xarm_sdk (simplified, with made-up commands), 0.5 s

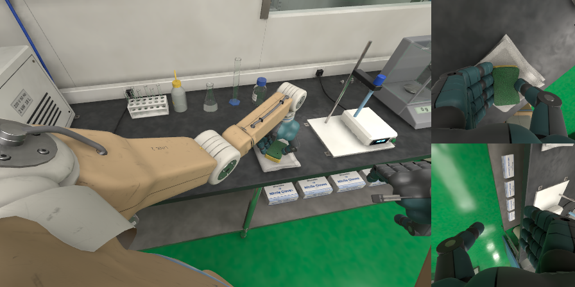R 577 -222 177, 50 0 -87, 73 54 42, 88, tips 0 -58 181, 43 55 184, 14 55 184, -14 55 184, -43 55 184. L 675 146 59, 13 -1 -99, 0 -100 1, 46, tips 0 39 181, 43 -32 183, 14 -32 183, -14 -32 183, -43 -32 183. Camera 86 44 689, 55 38 -75, 57 -82 0
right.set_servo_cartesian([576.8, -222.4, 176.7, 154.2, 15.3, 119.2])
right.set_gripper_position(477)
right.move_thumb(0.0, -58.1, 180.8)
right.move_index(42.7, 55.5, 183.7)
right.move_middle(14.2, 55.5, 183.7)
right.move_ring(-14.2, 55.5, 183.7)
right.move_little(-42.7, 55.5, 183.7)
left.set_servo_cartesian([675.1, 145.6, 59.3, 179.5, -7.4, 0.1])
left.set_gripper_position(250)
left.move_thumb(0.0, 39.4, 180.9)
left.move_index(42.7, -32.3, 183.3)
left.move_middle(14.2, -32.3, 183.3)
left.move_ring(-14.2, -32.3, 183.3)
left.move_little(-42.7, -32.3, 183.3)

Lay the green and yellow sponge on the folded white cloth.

right.set_servo_cartesian([577.0, -222.6, 176.6, 154.3, 15.3, 119.2])
right.set_gripper_position(482)
right.move_thumb(0.0, -58.7, 180.8)
right.move_index(42.7, 55.9, 183.7)
right.move_middle(14.2, 55.9, 183.7)
right.move_ring(-14.2, 55.9, 183.7)
right.move_little(-42.7, 55.9, 183.7)
left.set_servo_cartesian([673.9, 146.7, 59.6, 179.5, -7.5, 0.0])
left.set_gripper_position(368)
left.move_thumb(0.0, 54.1, 180.9)
left.move_index(42.7, -50.0, 184.3)
left.move_middle(14.2, -50.0, 184.3)
left.move_ring(-14.2, -50.0, 184.3)
left.move_little(-42.7, -50.0, 184.3)
